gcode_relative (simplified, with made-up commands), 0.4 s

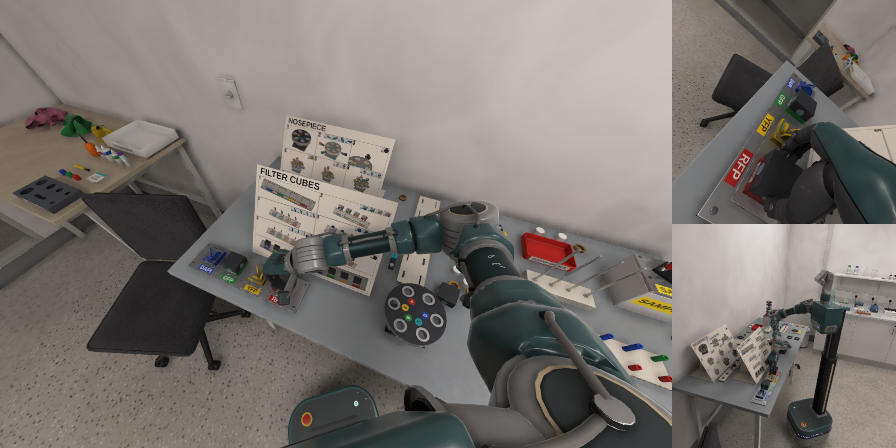R 450 61 50, 2 0 -100, 58 81 1, 46, tips 15 16 124, 23 77 125, 5 76 125, -10 43 55, -22 42 51. Base. Head -14 51. Camera 127 -21 681, 61 -15 -78, -24 -97 0

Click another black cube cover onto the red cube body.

G91 G1 X-1.6 Y-0.1 Z-11.6 A-0.3 B0.8 C0.0 S31.1
